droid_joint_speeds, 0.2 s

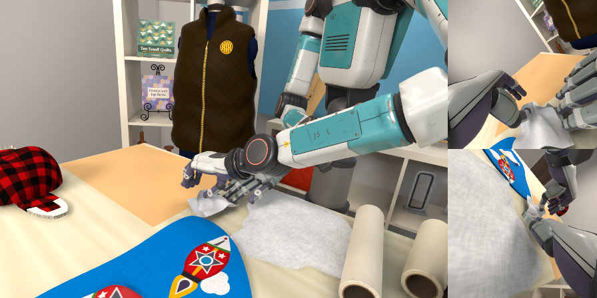R joints 12 3 -79 94 -29 -85 65, 277 137 767, 10 -15 -98, 97 22 6, 22, tips 55 104 75, 28 136 97, 4 146 101, -18 141 93, -39 120 81. L joints 29 60 -72 101 24 0 28, 435 163 824, 27 -30 -91, -64 66 -40, 27, tips 13 -29 121, 21 -70 123, 4 -70 123, -13 -70 119, -27 -72 108. Torso joints 503. Camera 481 741 1122, -15 -93 -32, -99 14 6

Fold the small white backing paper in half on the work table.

[0.00, 0.04, 0.03, 0.24, 0.01, -0.16, -0.12, 0.75, 0.000, 0.000, 0.000, -0.001, 0.019, -0.018, 0.000, 0.013, -0.013, 0.000, 0.000, 0.000, 0.000, 0.000, 0.000, -0.14, -0.06, 0.10, -0.04, -0.04, 0.01, -0.05, 0.68, 0.000, 0.000, 0.000, 0.000, 0.000, 0.000, 0.000, 0.000, 0.000, 0.000, 0.000, 0.000, 0.000, 0.000, 0.000, 0.000]
